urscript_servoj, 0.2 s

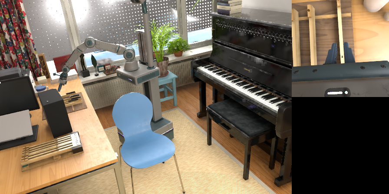R joints 33 60 8 75 2 16 -17, 719 -331 102, 50 -14 -86, -27 -96 0, 15. Torso joints 543. Base. Camera 1334 2060 1039, -51 -74 -44, -79 61 -12
servoj([0.5827, 1.0421, 0.1431, 1.3014, 0.0405, 0.2736, -0.3044])
rq_move(219)
set_torso([0.543])
set_base([0.000, 0.000, 0.0000])

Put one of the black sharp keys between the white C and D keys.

servoj([0.5862, 1.0647, 0.1461, 1.2897, 0.0384, 0.2584, -0.3098])
set_base([0.000, 0.000, 0.0004])
